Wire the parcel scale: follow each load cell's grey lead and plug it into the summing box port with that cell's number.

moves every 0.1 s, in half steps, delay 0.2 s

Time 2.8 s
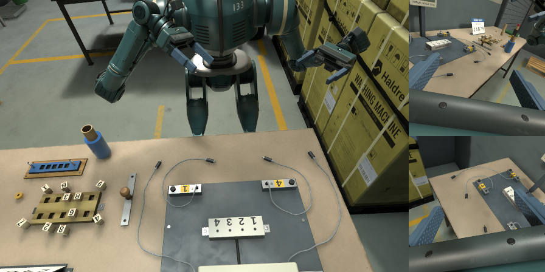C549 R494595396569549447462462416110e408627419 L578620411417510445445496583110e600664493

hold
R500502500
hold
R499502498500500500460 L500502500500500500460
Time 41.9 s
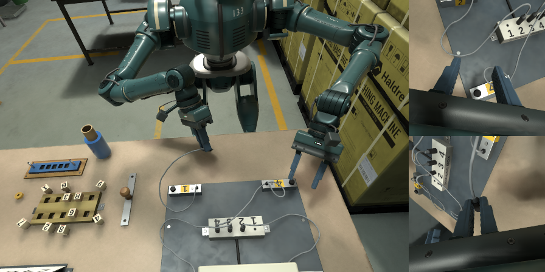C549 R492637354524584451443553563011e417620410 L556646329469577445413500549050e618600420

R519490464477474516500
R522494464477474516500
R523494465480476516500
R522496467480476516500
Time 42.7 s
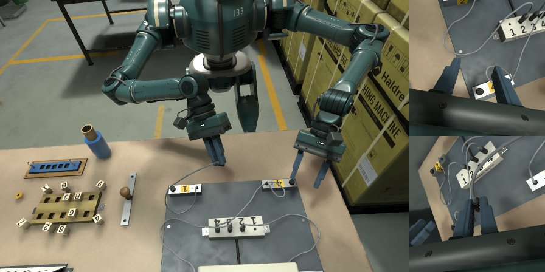C549 R502634338525572435413546517011e424616406 L556646329469577445413500549050e618600420

R527506470478474518500
R527506470478474518500
R530510473480476516500
R529512476480476516500e513494494
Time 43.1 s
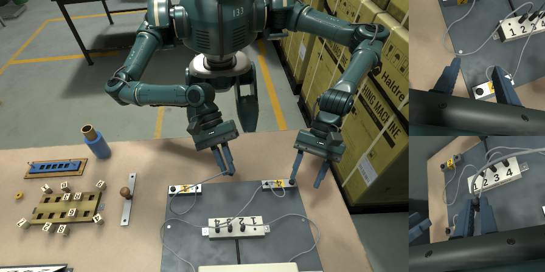C549 R508635331530565430407535492011e427615404 L556646329469577445413500549050e618600420

R530516480480474516500
R529518484480474516500
R525520487480476514500
R524520491482480512500
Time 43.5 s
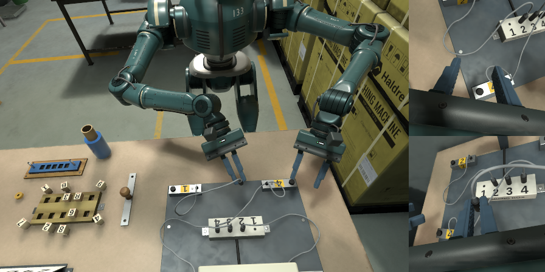C549 R515639326536558426407520470011e430615403 L556646329469577445413500549050e618600420

R519520495486482511500
R519518498488484510500
R514514499489488509500
R510512500491490508500
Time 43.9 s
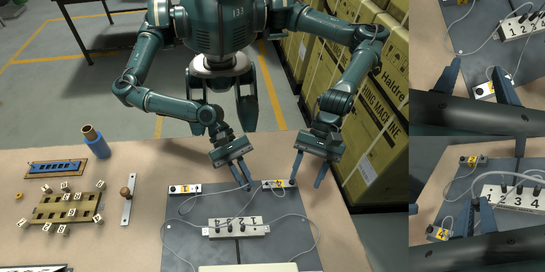C549 R520643325541552425411507455011e432617403 L556646329469577445413500549050e618600420

R507508499494492505500
R506506501497494503500
hold
hold
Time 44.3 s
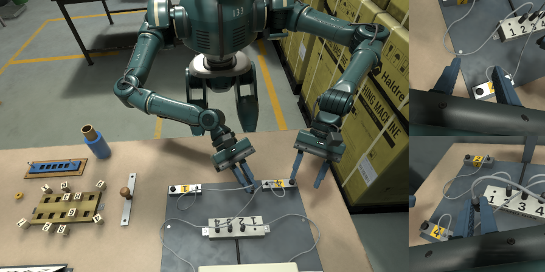C549 R522645325544550425414500449011e432617403 L556646329469577445413500549050e618600420

hold
hold
R500500500498500501500
hold
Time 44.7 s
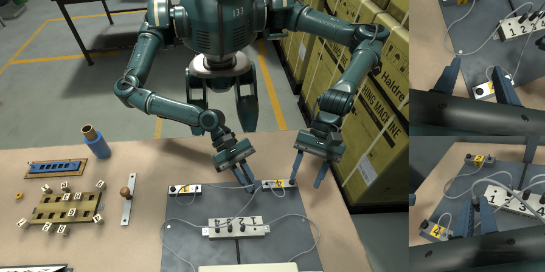C549 R522645325544550426414500449011e432617403 L556646329469577445413500549050e618600420

hold
hold
hold
hold
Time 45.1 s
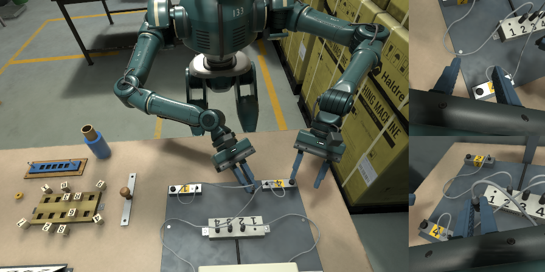C549 R522645325544550425414499449011e432617403 L556646329469577445413500549050e618600420

hold
hold
hold
R499508477
R500516456
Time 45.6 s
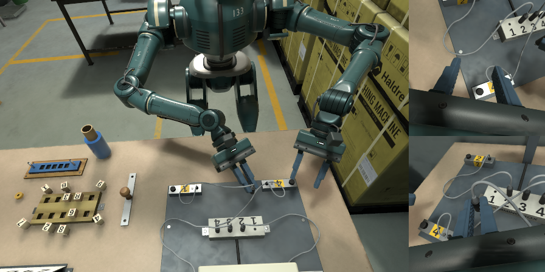C549 R522645325544550425414499449011e432617403 L556646329469577445413500549050e618600420

R501520448
R500520446
R499520452
R498520460e531490493
